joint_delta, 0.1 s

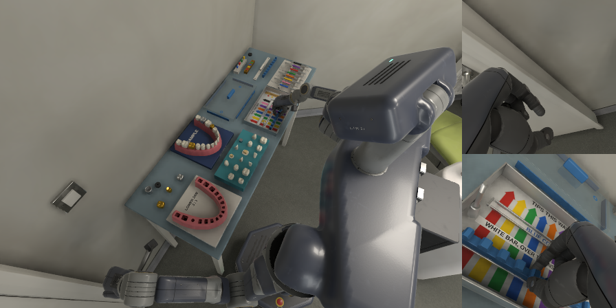R joints 107 66 -111 69 105 -34 -51, 341 -571 26, 0 0 -100, 100 -1 0, 0, tips 15 37 123, 16 57 125, 7 45 63, -10 42 57, -22 42 51. L joints 44 24 -13 101 15 -88 -12, 474 415 175, 0 0 -100, -97 -26 0, 8, tips 15 -31 124, 15 -63 125, 6 -44 75, -10 -40 66, -21 -39 60. Torso joints 710. Base. Camera 158 339 1025, 25 -48 -84, -89 -46 0

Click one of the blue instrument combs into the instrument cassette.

R489492496481511504485501t506541474i509460473m500500500r500500500l500500500 L498502499499498499503501t500501501i499499500m500500500l500500500 T499 B500500500
